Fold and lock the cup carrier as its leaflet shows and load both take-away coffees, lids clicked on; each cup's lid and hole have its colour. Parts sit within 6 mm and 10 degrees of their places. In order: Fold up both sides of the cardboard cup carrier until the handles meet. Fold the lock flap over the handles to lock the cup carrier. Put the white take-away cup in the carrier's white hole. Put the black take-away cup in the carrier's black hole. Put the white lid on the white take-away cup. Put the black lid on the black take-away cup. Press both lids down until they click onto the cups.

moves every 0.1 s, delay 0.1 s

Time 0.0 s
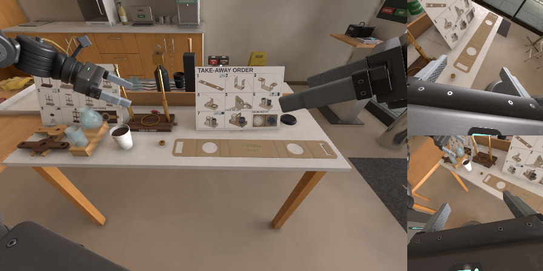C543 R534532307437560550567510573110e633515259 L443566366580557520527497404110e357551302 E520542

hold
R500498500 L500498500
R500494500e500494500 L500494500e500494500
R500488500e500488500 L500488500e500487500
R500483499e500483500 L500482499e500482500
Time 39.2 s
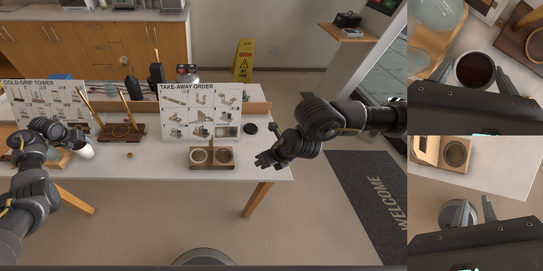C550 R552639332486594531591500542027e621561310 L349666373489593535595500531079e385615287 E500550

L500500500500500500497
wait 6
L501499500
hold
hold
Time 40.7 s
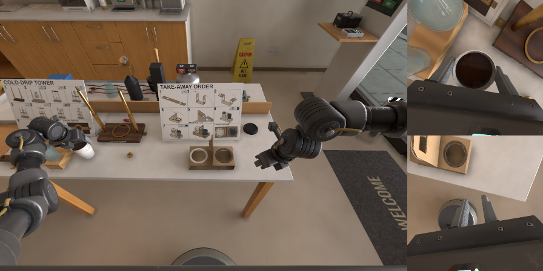C550 R552639332486594531591500542027e621561310 L350666373489593535595500531079e382612286 E500550

Le483485499
Le485486499
Le485485500
Le486484500
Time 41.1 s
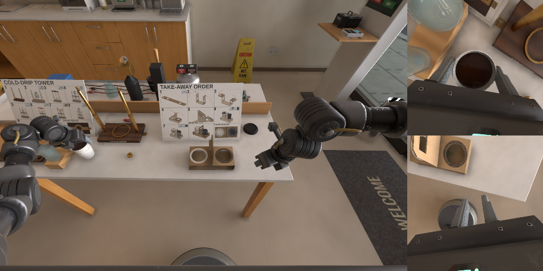C550 R552639332486594531591500542027e621561310 L350666373489593535595500531079e376606286 E500550

Le487484500
Le488484501
Le489485501
Le490485501
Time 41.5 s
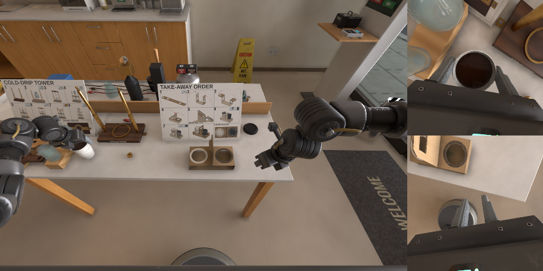C550 R552639332486594531591500542027e621561310 L350666373489593535595500531079e372601286 E500550

Le491485502
Le492485502
Le492485502
Le493485503
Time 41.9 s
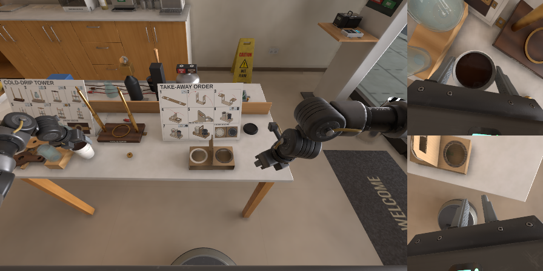C550 R552639332486594531591500542027e621561310 L350666373489593535595500531079e367593287 E500550

Le493485502
L501499501e495486502
Le495484503
Le496485503
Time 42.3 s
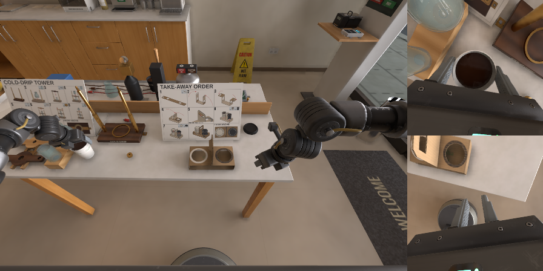C550 R552639332486594531591500542027e621561310 L350666373489593535595500531079e365587289 E500550

Le496485503
Le496484503
Le497485504
Le498486503
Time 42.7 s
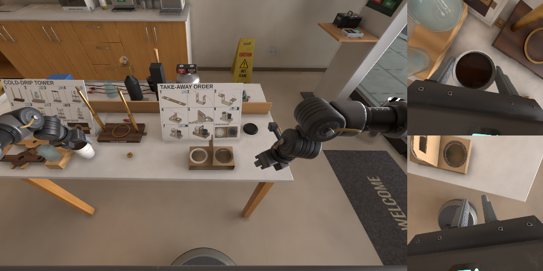C550 R552639332486594531591500542027e621561310 L350666373489593535595500531079e363581291 E500550

L501494499500501500500e496484503
L506474498500502500500e489479495
L513455498500504500500e485475490
L524450496500507500500e486476489
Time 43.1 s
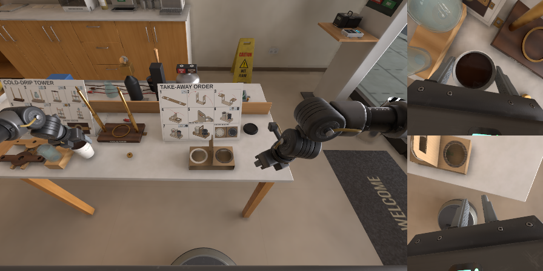C550 R552639331486594531591500542027e621561309 L352660372490593536596500529079e359572289 E500550

L534456495501510500500e489481491
L544470494500513500500e494488495
L551484494500516500500e498496498
L556494493500517500500e502500503
